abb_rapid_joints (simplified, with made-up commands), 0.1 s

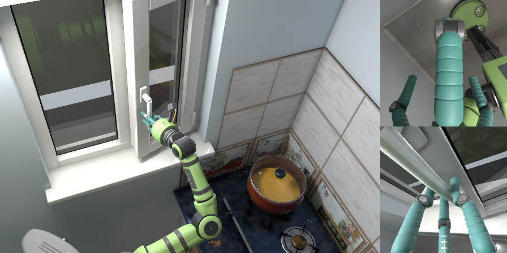R joints 147 84 -103 93 -77 59 -2, 521 -436 1513, 93 25 -27, 26 -97 0, 26. L joints 159 32 -130 83 142 -105 37, 404 214 1439, 0 0 -100, 0 -100 0, 102. Torso joints 874. Camera -407 -132 2694, 55 -29 -78, -38 -92 7
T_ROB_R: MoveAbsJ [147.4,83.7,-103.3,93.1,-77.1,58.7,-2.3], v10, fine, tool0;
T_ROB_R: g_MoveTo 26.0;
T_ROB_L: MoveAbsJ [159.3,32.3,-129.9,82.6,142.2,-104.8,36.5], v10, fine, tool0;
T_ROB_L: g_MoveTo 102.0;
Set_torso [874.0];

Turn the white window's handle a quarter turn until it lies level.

T_ROB_R: MoveAbsJ [146.4,83.3,-103.2,90.0,-77.9,58.4,-11.8], v150, fine, tool0;
T_ROB_R: g_MoveTo 0.3;
T_ROB_L: MoveAbsJ [158.9,31.6,-129.8,82.1,142.4,-104.8,36.6], v30, fine, tool0;
